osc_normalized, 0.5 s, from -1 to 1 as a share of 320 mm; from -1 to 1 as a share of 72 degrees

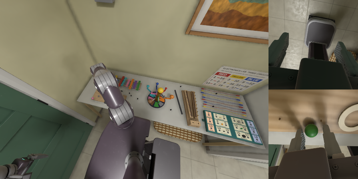R 296 -384 29, -4 17 -98, -96 -27 0, 38. L 423 159 312, 0 0 -100, 0 -100 0, 94. Base. Head -75 58. Camera -40 -68 923, 14 -51 -85, -97 -26 0

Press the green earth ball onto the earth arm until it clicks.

[0.008, 0.002, -0.001, -0.006, -0.001, 0.000, 1.00, 0.000, 0.000, 0.000, 0.000, 0.000, 0.000, -1.00, 0.000, 0.000, 0.000, 0.000, 0.000]
